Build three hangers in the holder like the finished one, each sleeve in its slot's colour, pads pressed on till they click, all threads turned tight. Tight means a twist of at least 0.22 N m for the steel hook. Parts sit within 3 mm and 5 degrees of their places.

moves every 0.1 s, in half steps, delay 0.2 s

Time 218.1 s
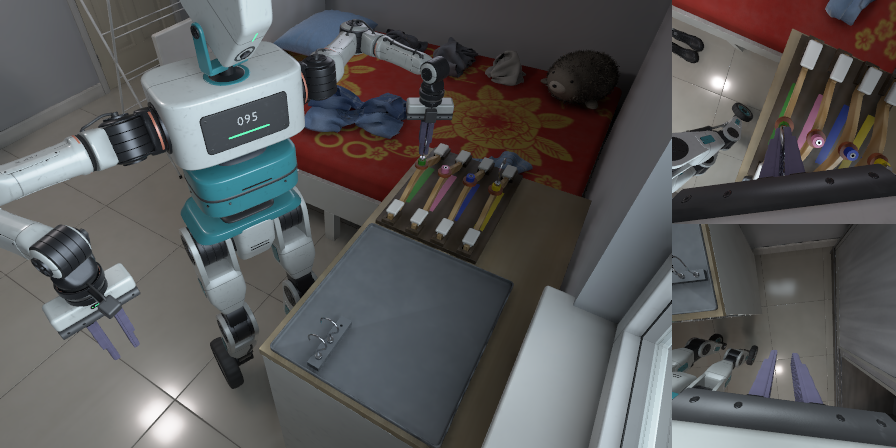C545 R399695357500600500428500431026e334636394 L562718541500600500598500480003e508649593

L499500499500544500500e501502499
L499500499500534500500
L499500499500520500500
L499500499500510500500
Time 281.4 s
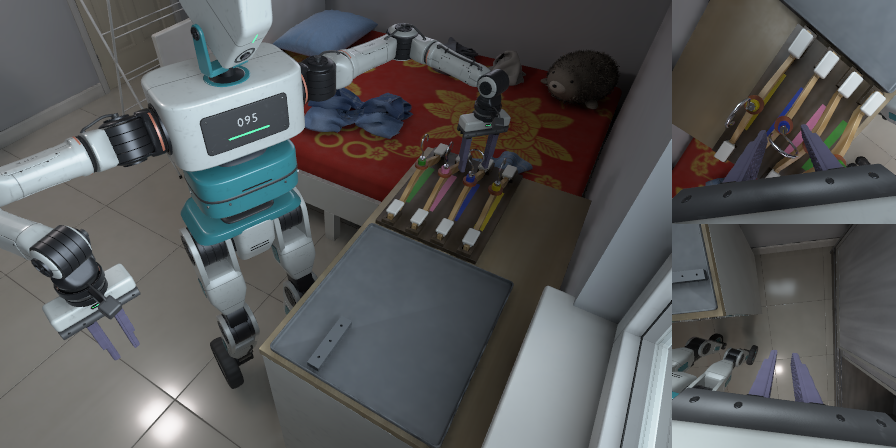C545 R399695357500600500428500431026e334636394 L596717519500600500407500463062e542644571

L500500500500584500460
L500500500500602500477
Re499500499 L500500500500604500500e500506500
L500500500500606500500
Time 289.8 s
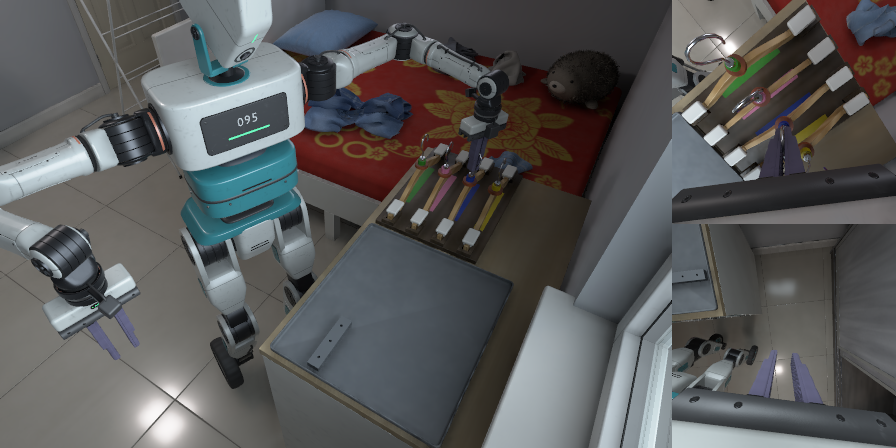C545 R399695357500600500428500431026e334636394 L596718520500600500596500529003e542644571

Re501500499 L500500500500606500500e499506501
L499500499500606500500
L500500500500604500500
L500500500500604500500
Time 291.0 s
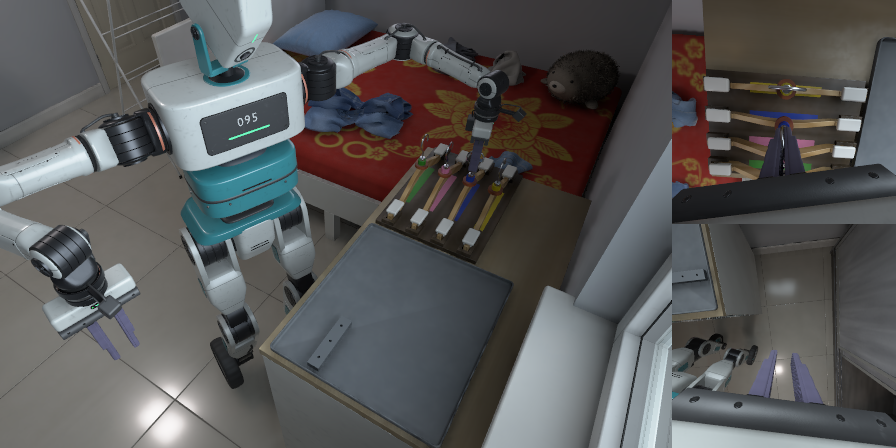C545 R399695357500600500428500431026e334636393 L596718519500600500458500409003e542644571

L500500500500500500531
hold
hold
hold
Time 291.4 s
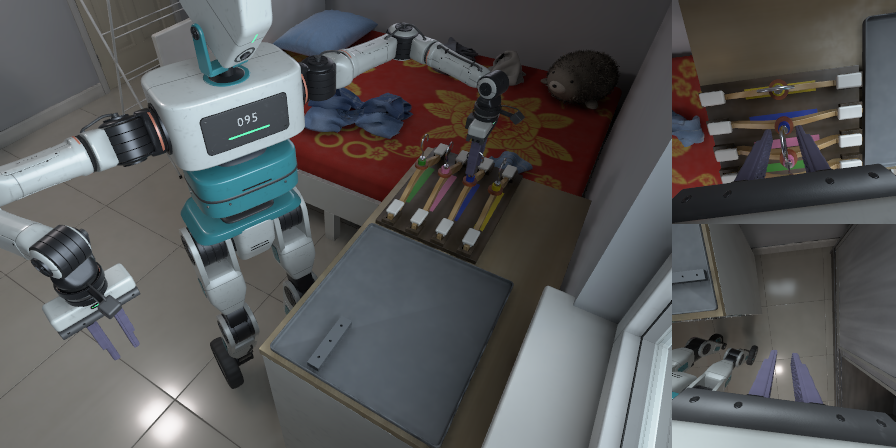C545 R399695357500600500428500431026e334636394 L596718519500600500449500414060e542644571

hold
L500500500500456500500
L500500500500410500500
Re501500499 L500500500500396500500e499504501
L500500500500396500500
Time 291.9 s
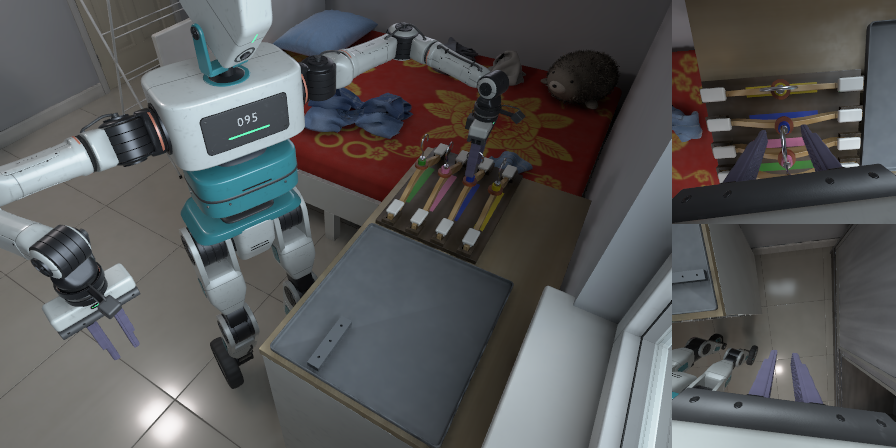C545 R399695357500600500428500431026e334636394 L596718519500600500471500404062e542644571

L500500500500396500500
L500500500500394500500
L500500500500394500500
Re501500499 L500500500500396500500e500504500
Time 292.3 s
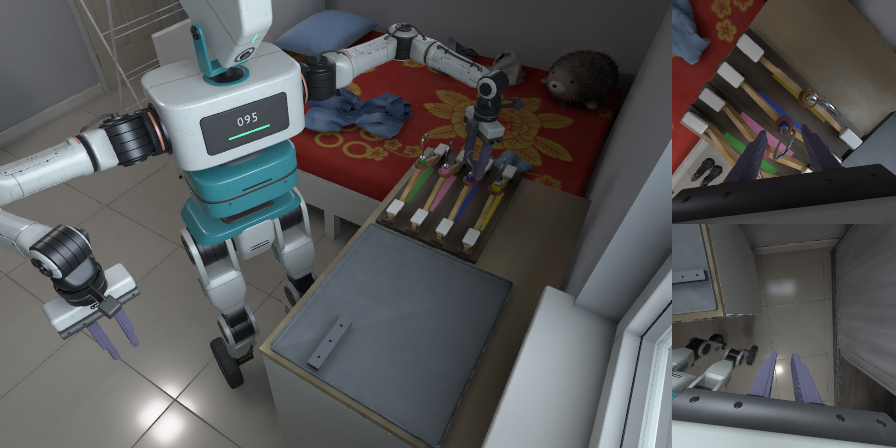C545 R399695357500600500428500431026e334636393 L596718519500600500548500412062e542644571

L500500500500396500500
L500500500500394500500
L500500500500394500500
L499500499500396500500
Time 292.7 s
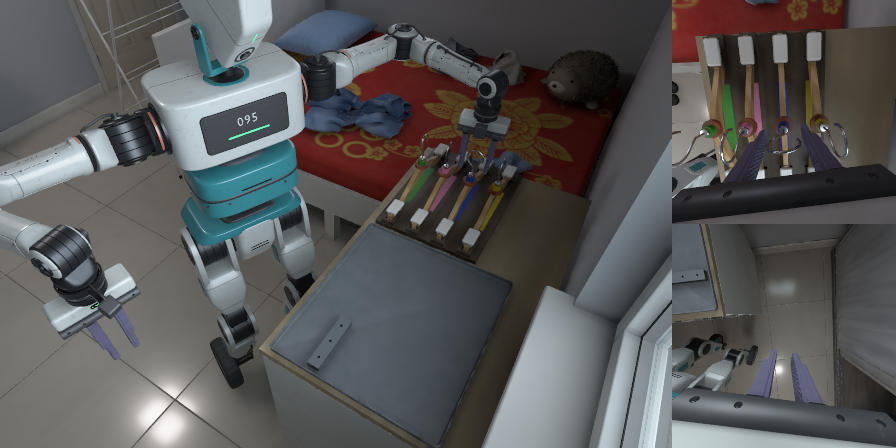C545 R399695357500600500428500431026e334636393 L596718520500600500597500475062e542644571

Re501500499 L499500499500396500500e500506500
L500500500500396500500
L500500500499396501500
L500500500499394501500
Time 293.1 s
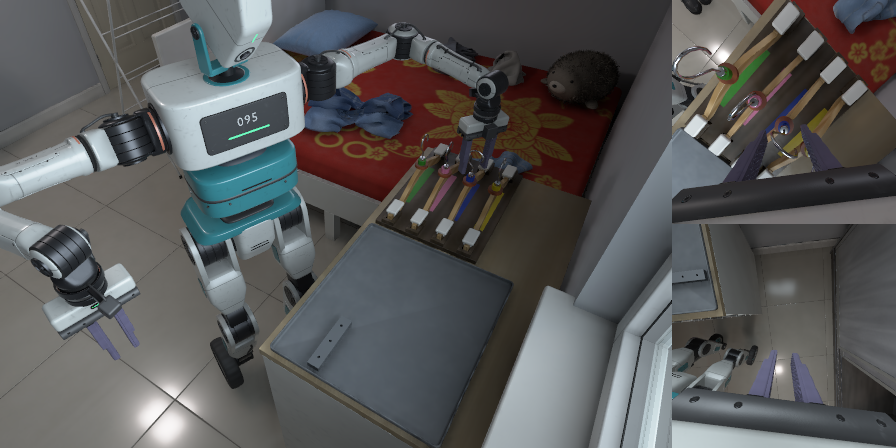C545 R399695357500600500428500431026e334636393 L596718519500600500585500552062e542645571

L500500500500394500500
L500500500500396500500
L500500500500396500500e500504500
Re499496501 L500500500500394500500
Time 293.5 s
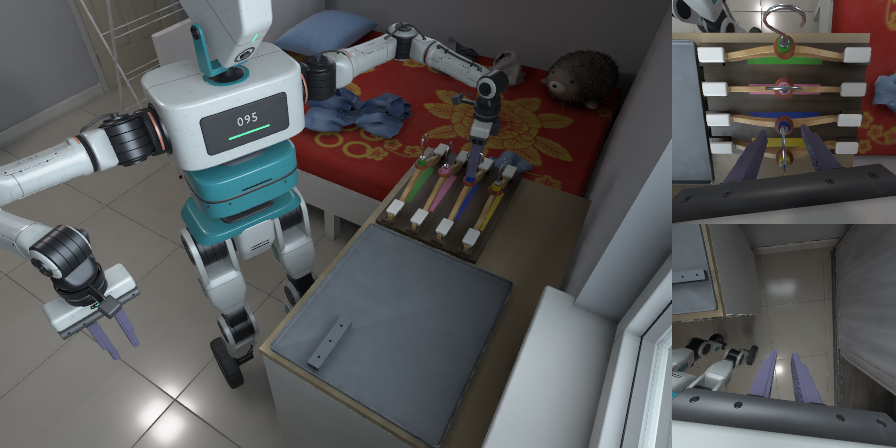C545 R399695357500600500428500431026e334636393 L596718519500600500521500598062e542644571

L501500499500394500500e501502501
L500500500499396501500
L500500500499396501500
L500500500500394500500
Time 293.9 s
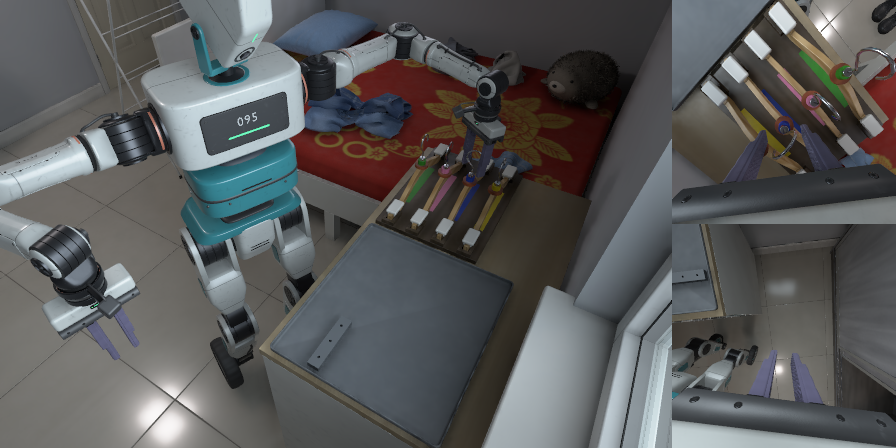C545 R399695357500600500428500431026e334636394 L596718519500600500444500583062e542644571

L500500500500396500500
Re499500499 L500500500500396500500e499506501
L500500500500394500500
L500500500500402500460
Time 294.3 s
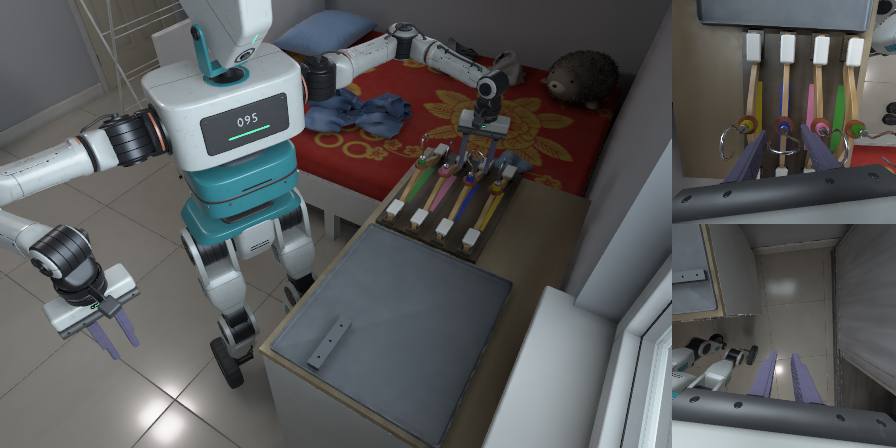C545 R399695357500600500428500431026e334636393 L596718519500600500401500517062e542645571

L500502503500438500460
L500500500500484500460
L500500500500538500500
L500500500500580500460
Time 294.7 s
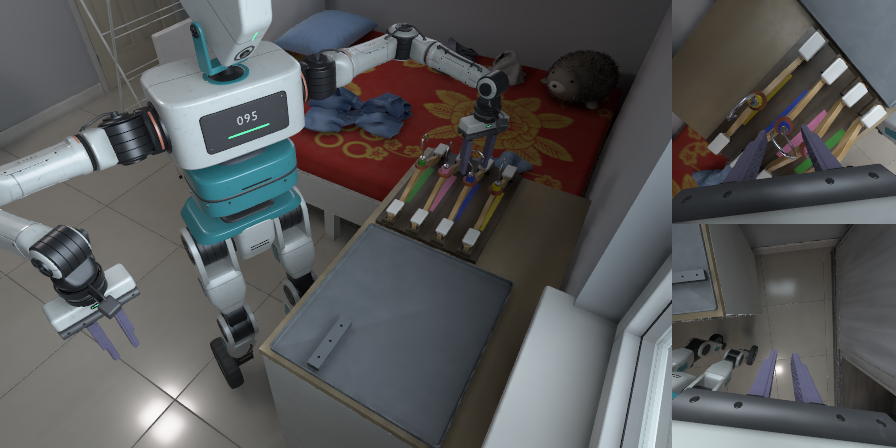C545 R399695357500600500428500431026e334636393 L596718519500600500408500460062e542644571

L500500500500596500468
L501500499500600500500
L500500497500602500500e499504501
Re499498501 L499500499499600499500
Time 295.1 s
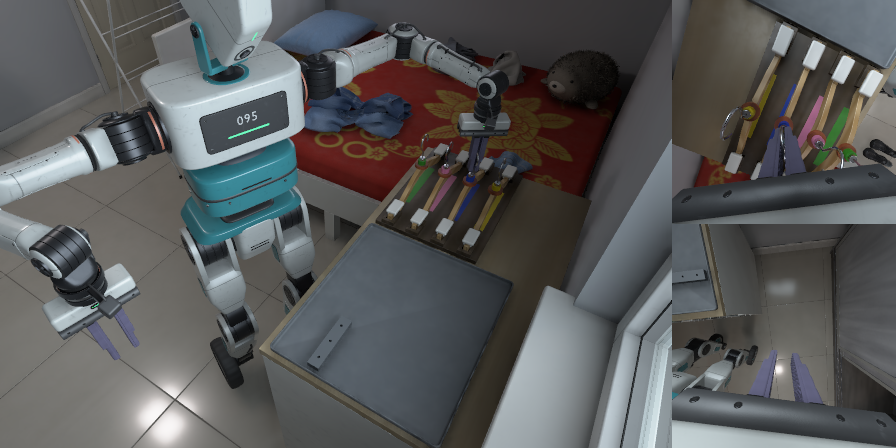C545 R399695357500600500428500431026e334636393 L596718520500600500402500518004e542644571

L499500499499600499500e499502501
L501500499500600500500
L501500499500600500500
L499500499500600500500
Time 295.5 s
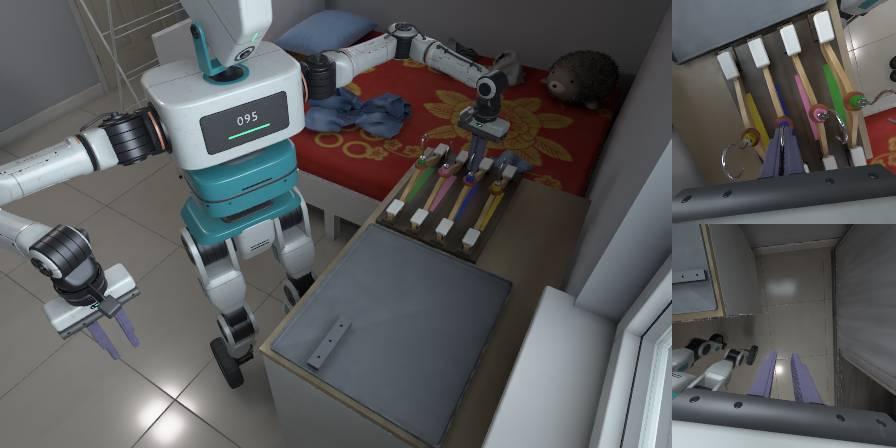C545 R399695357500600500428500431026e334636393 L596718520500600500442500582003e542644571

L499500499499600499500
L500500500500600500500e501504501
L500500500500602500500
L500500500500602500500
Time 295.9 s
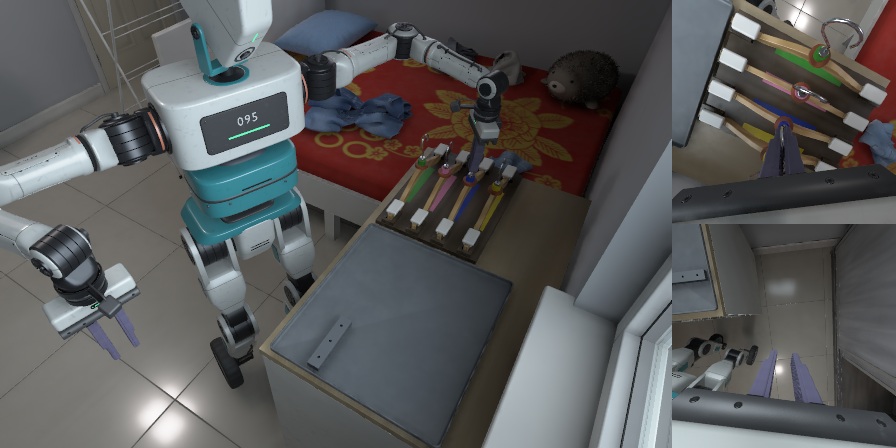C545 R399695357500600500428500431026e334636393 L596718520500600500505500600003e542644571

L500500500500600500500
L500500500500600500500
Re499500499 L500500500500600500500e499506501
L500500500500600500500
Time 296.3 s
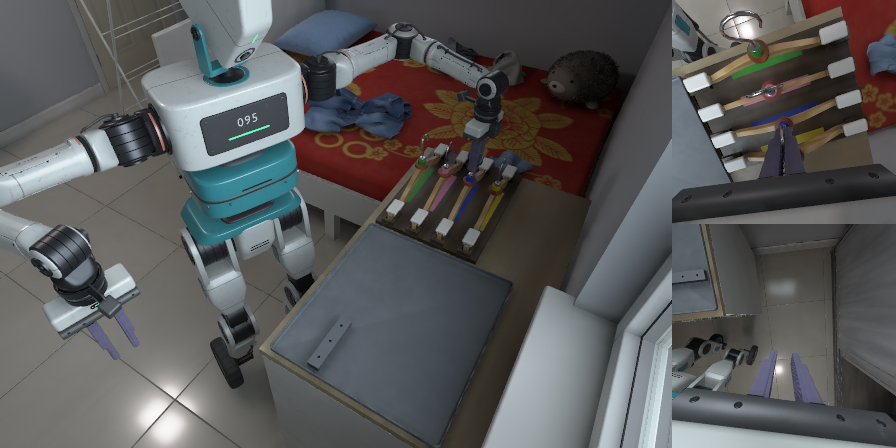C545 R399695357500600500428500431026e334637393 L596718519500600500574500567003e542644571

L500500500500600500500
L500500500500596500500
L500500500500578500500
L500500500500558500500
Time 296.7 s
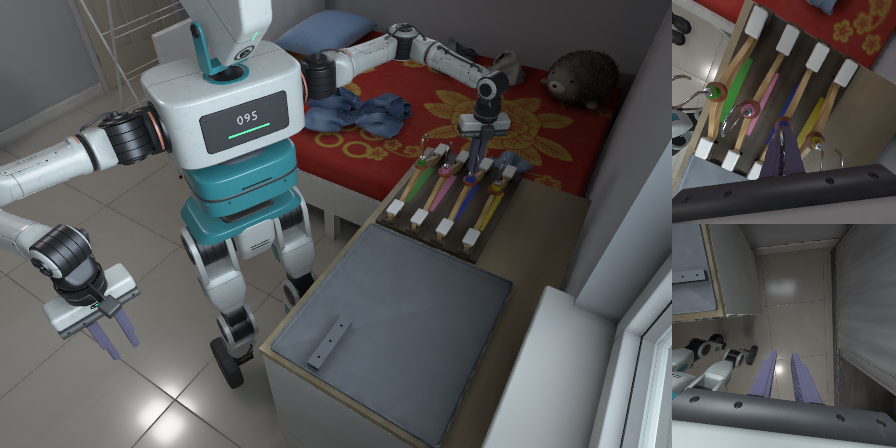C545 R399695357500600500428500431026e334637393 L596719519500600500599500488003e542644571

L500500500500544500500
L500500500500536500500
L500500500500522500500
hold
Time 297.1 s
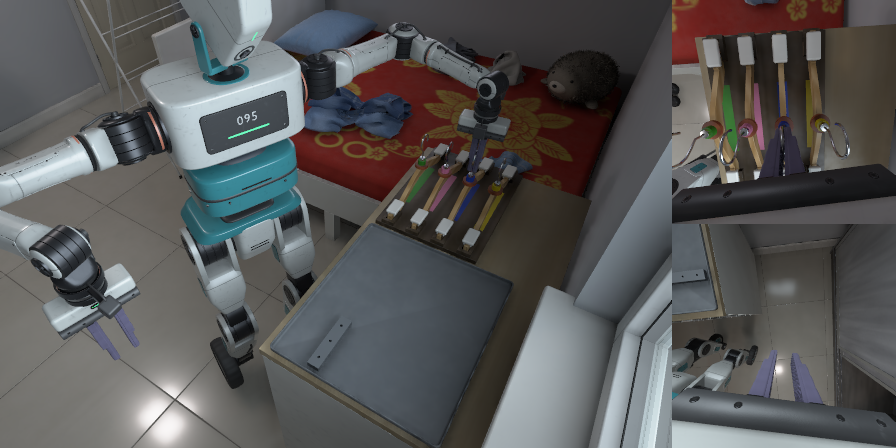C545 R399695357500600500428500431026e334637393 L596719519500600500586500449003e542644571

hold
L500500500500502500540
L500500500500500500500
hold
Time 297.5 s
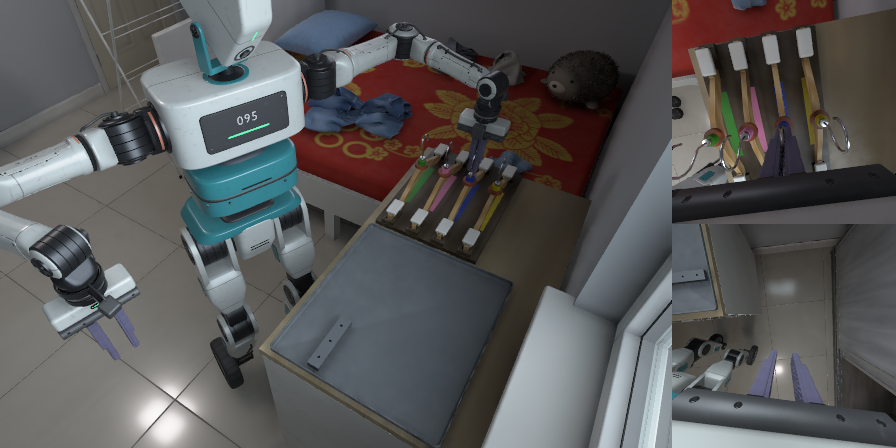C545 R399695357500600500428500431026e334637393 L596719519500600500583500445004e542644571

hold
hold
hold
hold
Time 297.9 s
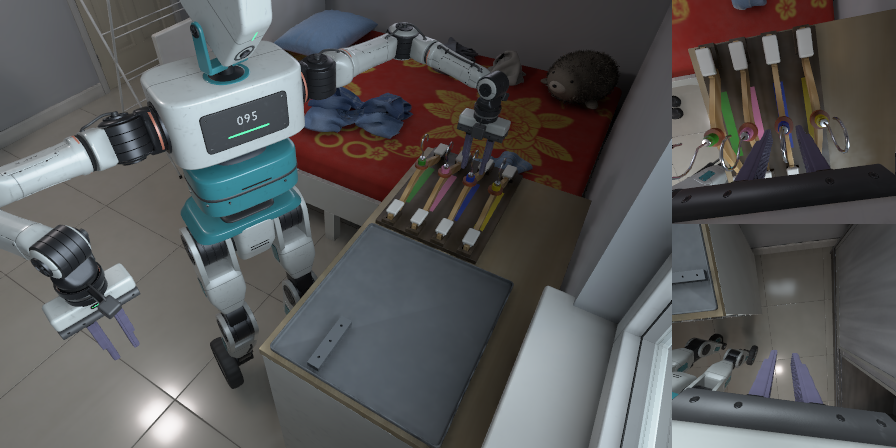C545 R399695357500600500428500431026e334637393 L596719519500600500583500445044e543644571

hold
L500480500
L500458500
L500442500e496506501
Re501492501 L499438499e499508499
L495444489500500500500
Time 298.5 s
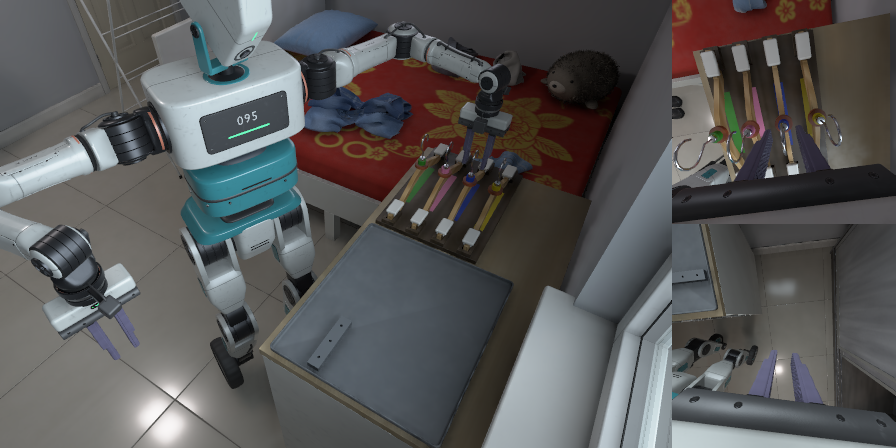C545 R399695357500600500428500431026e334637393 L596710519500600500583500445044e542644571

L489454471
L481456449
L473454432
L470456423
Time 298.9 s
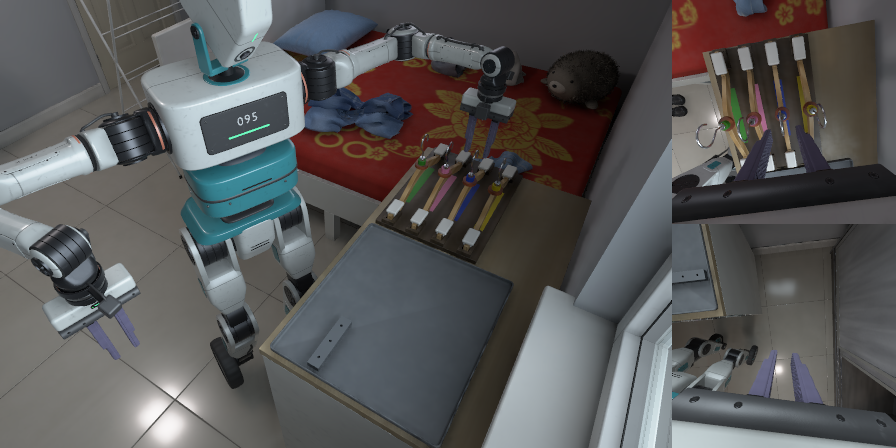C545 R399695357500600500428500431026e334636394 L594699513500600500583500445044e545644568

L468460420
L468462417
L469464422499500501526
L473472434
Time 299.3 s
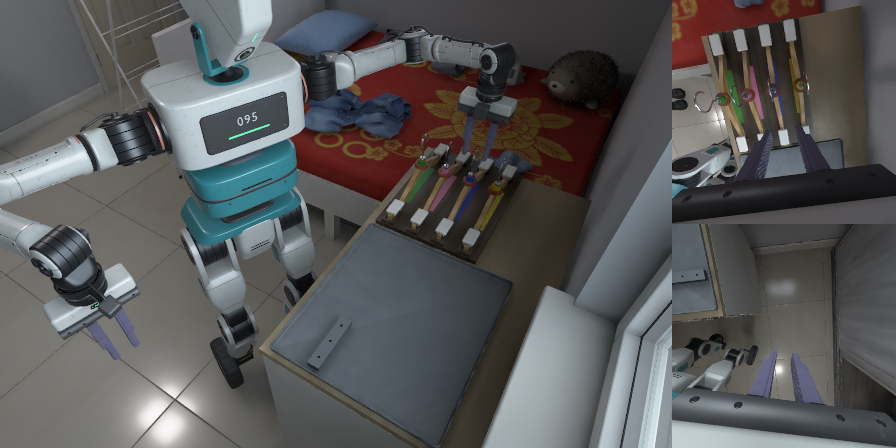C545 R399695357500600500428500431026e334636394 L588691498500600500583500445044e550643561

L480480450
L489490474500500500500
L497496491
hold
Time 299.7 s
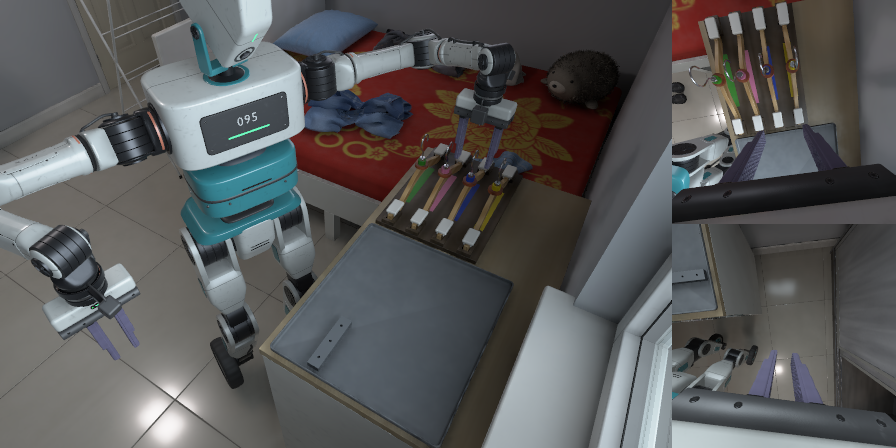C545 R399695357500600500428500431026e334636394 L583685484500600500583500445070e556642550

hold
hold
hold
hold
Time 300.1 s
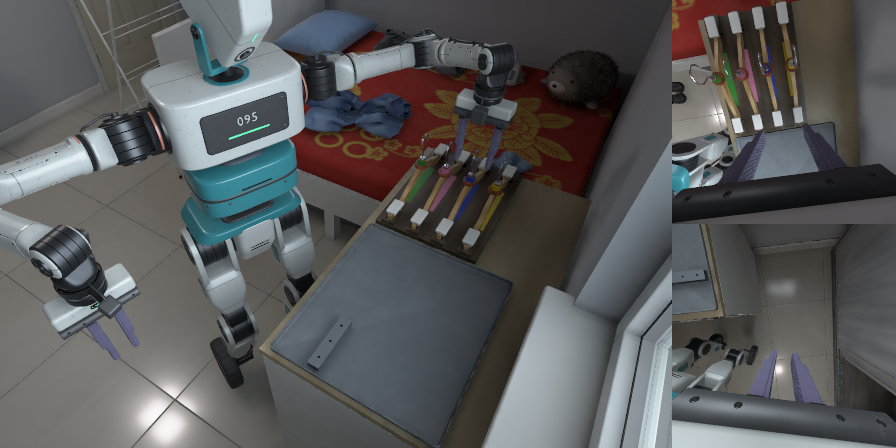C545 R399695357500600500428500431026e334636394 L583685484500600500583500445070e556642550

hold
hold
hold
hold
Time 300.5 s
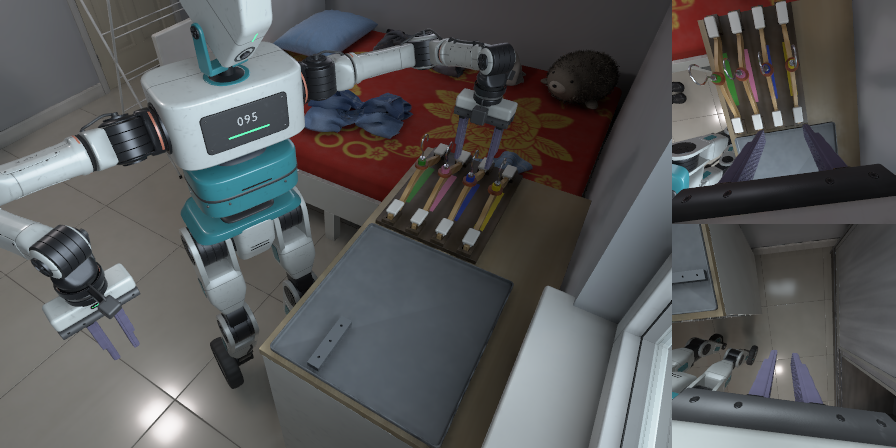C545 R399695357500600500428500431026e334636394 L583685484500600500583500445070e556642550

done
